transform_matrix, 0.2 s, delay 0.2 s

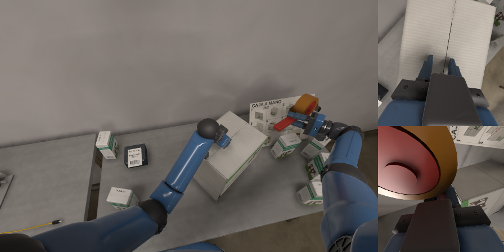R 639 -461 366, 59 78 -20, -16 -13 -98, 26. L 543 -150 321, 37 -38 -85, -72 -69 0, 40. Base. Head 0 52. Camera 105 0 975, 62 0 -78, 0 -100 0
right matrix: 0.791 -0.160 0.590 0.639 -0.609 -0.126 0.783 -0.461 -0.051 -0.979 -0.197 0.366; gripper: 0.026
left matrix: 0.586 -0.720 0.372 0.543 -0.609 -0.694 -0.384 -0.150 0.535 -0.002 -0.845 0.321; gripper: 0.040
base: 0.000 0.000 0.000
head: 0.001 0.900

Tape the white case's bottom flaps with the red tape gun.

right matrix: 0.639 -0.480 0.601 0.673 -0.452 0.398 0.798 -0.408 -0.622 -0.782 0.037 0.399; gripper: 0.000
left matrix: 0.590 -0.720 0.365 0.543 -0.609 -0.694 -0.384 -0.150 0.530 0.004 -0.848 0.316
